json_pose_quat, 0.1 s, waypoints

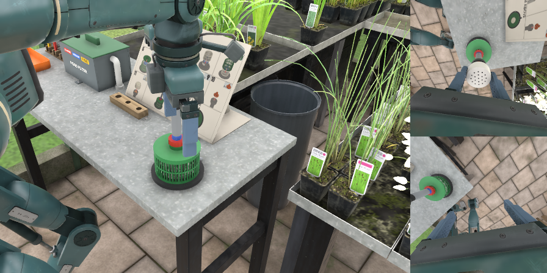R 397 -273 1077, 0 0 -100, 0 -100 0, 110. L 446 -55 1063, 0 0 -100, 100 9 0, 50. Base. Camera 275 -745 1409, 27 77 -58, 95 -32 2
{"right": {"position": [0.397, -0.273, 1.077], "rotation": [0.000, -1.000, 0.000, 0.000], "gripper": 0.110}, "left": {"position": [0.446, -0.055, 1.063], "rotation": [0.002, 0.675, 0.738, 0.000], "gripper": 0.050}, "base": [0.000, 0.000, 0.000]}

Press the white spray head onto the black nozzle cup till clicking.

{"left": {"position": [0.447, -0.055, 1.054], "rotation": [-0.001, 0.674, 0.739, -0.003], "gripper": 0.040}}
